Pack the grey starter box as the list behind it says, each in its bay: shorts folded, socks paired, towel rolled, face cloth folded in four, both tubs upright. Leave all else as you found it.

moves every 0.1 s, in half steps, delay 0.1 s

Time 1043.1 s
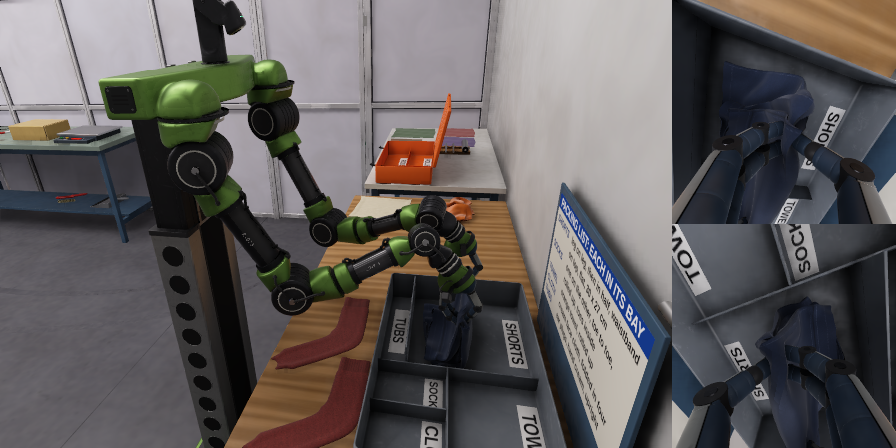C525 R574678475515599500412513545004t500484644i512505645m488506645e467650478 L587677517513599493599487498003t500515643i512494646m488496646e489648561

R541534490495500493500 L539536492501500492500
R541534490495500493500 L541536492500500490500
R539536490495500493500 L541536490500500490500
R539536490495500493500 L539536490501500492500
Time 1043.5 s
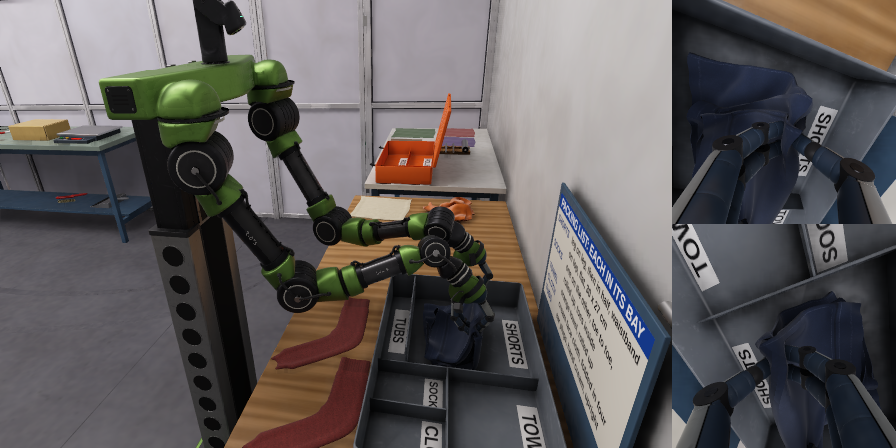C525 R582684473518598497412518545004t500484644i512505645m488506645e471648478 L595684515517598493598482498003t500515643i512494646m488496646e492646560

R539536490497500492500 L539534492501500492500
R537534490497500492500 L537532492501500492500
R533530493497502492500 L533530493501498492500
R525524494 L527524494501498494500
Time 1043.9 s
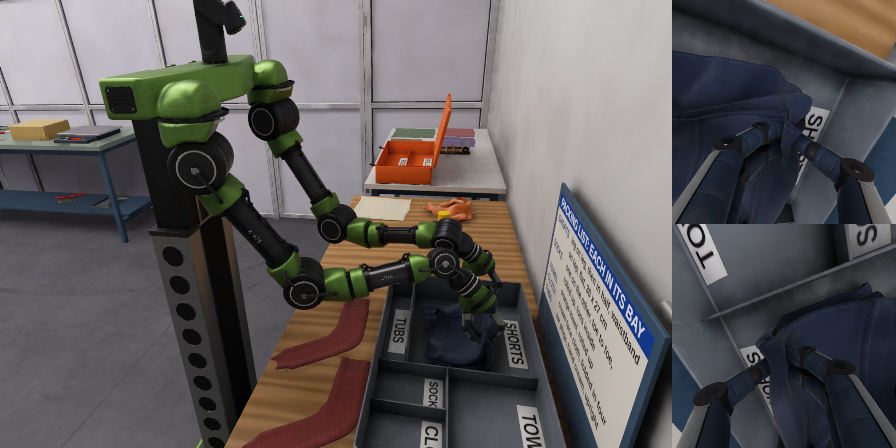C525 R589691471522597495413522545004t500484644i512505645m488506645e475645478 L602691513522597494598478498003t500516643i512494646m488496646e496644558

R518516497497500496500 L519518495501500494500
R510506498497500496500 L510508498
R502502500
R500498500
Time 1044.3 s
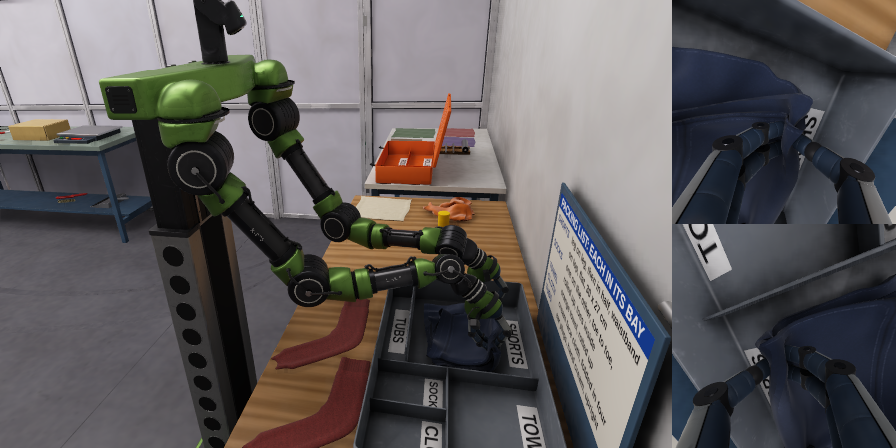C525 R592693471524597494414524545004t500484644i512505645m488506645e477644478 L605693513524597494597476497003t500516643i512494646m488496646e498643557

hold
hold
hold
R502506498500500502500 L504506499500500502500
R506514497503500504500 L508514499501500504500
